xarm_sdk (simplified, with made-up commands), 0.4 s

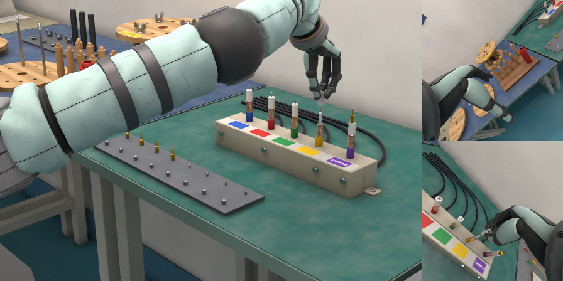R 728 -193 153, 0 0 -100, 100 0 0, 4, tips 13 31 104, 20 49 105, 5 46 105. L 373 466 290, 0 0 -100, -100 0 0, 81, tips 13 10 103, 18 -89 104, 3 -90 105. Base. Camera -185 -946 544, 61 70 -38, 75 -66 -2
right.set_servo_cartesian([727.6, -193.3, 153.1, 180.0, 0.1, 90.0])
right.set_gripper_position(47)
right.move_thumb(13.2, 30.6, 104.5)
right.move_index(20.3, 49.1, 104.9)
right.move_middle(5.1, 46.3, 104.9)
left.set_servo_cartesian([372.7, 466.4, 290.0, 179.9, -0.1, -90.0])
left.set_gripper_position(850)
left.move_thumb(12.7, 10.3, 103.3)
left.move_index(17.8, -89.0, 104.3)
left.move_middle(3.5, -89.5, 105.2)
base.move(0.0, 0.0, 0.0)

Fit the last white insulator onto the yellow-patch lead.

right.set_servo_cartesian([727.4, -193.6, 143.0, 179.9, 0.1, 90.0])
right.set_gripper_position(0)
right.move_thumb(13.3, 35.3, 103.2)
right.move_index(20.0, 46.5, 104.2)
right.move_middle(5.0, 44.3, 104.0)
left.set_servo_cartesian([372.9, 466.5, 290.0, 179.9, -0.1, -90.0])
base.move(0.0, 0.2, 0.0)
